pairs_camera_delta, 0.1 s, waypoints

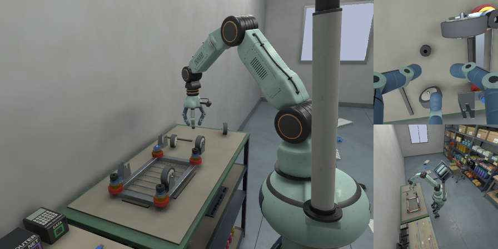R 36 -3 1263, 4 94 33, -91 18 -38, 45, tips 0 -30 146, 26 15 147, -26 15 146. Base. Camera 607, -4 -94 -34

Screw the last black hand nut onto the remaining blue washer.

position x=-1 y=+0 z=-1 rotation rx=+0.1 ry=+0.7 rz=+0.2 grip=+1 thumb thumb_x=+0 thumb_y=+1 thumb_z=+0 index index_x=+0 index_y=+0 index_z=+0 middle middle_x=+0 middle_y=+1 middle_z=+0 | base forward=-1 left=-17 turn_left=+0.1
